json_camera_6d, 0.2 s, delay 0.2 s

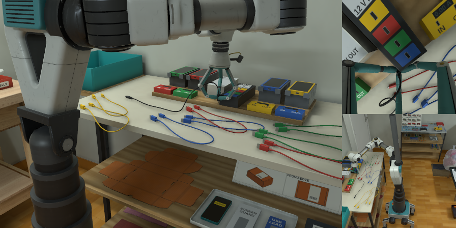R 178 -37 1151, 1 93 37, -24 36 -90, 7, tips 0 -12 167, 8 6 167, -7 4 165. Base. Camera 403, 0 -93 -36
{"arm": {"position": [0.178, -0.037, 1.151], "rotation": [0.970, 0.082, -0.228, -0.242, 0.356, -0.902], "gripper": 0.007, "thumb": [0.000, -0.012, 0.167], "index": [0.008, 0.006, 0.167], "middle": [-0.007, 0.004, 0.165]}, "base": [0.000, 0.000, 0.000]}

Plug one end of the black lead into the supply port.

{"arm": {"position": [0.181, -0.035, 1.148], "rotation": [0.959, 0.099, -0.265, -0.283, 0.353, -0.892], "gripper": 0.000, "thumb": [0.000, -0.007, 0.164], "index": [0.008, 0.001, 0.166], "middle": [-0.006, 0.003, 0.165]}, "base": [0.000, 0.000, 0.000]}
